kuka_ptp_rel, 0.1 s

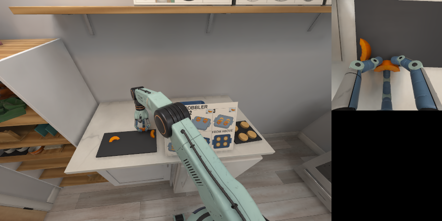R joints -27 61 45 6 86 -36, 527 312 40, -31 -1 -95, 45 88 -16, 24, tips 0 -20 147, 18 9 147, -18 10 147. Torso joints 309. Base. Camera 52 203 656, 72 -7 -69, -9 -100 0

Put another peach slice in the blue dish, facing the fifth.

PTP_REL {A1 -0.16, A2 -0.77, A3 1.05, A4 0.04, A5 -0.28, A6 0.13}
GRIP(9.4)
